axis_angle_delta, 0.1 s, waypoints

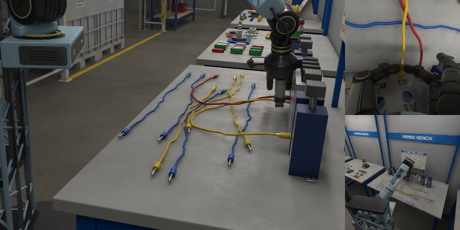R 833 -111 884, 16 24 -96, 25 93 28, 7, tips 0 -18 159, 30 95 176, 0 12 161, -30 94 176. Base. Camera 368 -1426 1293, 9 94 -33, 100 -8 4

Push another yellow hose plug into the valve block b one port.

position: 0.4 0.0 -0.2; rotation: -0.02 -0.20 0.98 1.0; gripper: 0.0; thumb: 0.0 1.9 -1.2; index: 0.0 0.0 0.0; middle: 0.0 -2.3 -1.6; ring: 0.0 0.0 0.0
base: 0.0 0.0 0.0
